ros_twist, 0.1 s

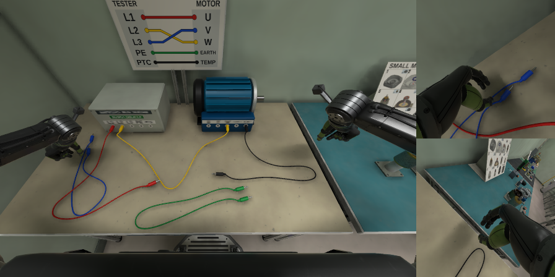R 455 -437 143, 7 2 -100, 30 -95 0, 21, tips 15 29 124, 24 65 125, 7 65 125, -10 40 66, -22 39 60. L 442 563 44, 6 4 -100, 3 -100 -4, 27, tips 15 -26 124, 24 -70 126, 6 -67 125, -10 -41 66, -21 -39 60. Base. Head 0 52. Camera 97 1 584, 62 0 -78, 0 -100 0

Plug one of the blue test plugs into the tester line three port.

right_twist: {linear: {x: 0.004, y: -0.001, z: -0.002}, angular: {x: 0.00, y: 0.00, z: 0.00}}
right_gripper: {position: 0.021}
right_thumb: {thumb_x: 0.000, thumb_y: 0.000, thumb_z: 0.000}
right_index: {index_x: 0.000, index_y: 0.000, index_z: 0.000}
right_middle: {middle_x: 0.000, middle_y: 0.000, middle_z: 0.000}
right_ring: {ring_x: 0.000, ring_y: 0.000, ring_z: 0.000}
right_little: {little_x: 0.000, little_y: 0.000, little_z: 0.000}
left_twist: {linear: {x: 0.188, y: 0.011, z: -0.017}, angular: {x: -0.01, y: 0.03, z: -0.54}}
left_gripper: {position: 0.023}
left_thumb: {thumb_x: 0.000, thumb_y: -0.010, thumb_z: 0.000}
left_index: {index_x: 0.000, index_y: 0.000, index_z: 0.000}
left_middle: {middle_x: 0.000, middle_y: 0.017, middle_z: 0.001}
left_ring: {ring_x: 0.000, ring_y: 0.000, ring_z: 0.000}
left_little: {little_x: 0.000, little_y: 0.000, little_z: 0.000}
cmd_vel: {linear: {x: 0.000, y: 0.000}, angular: {z: 0.00}}
head: {pan: 0.00, tilt: 0.00}
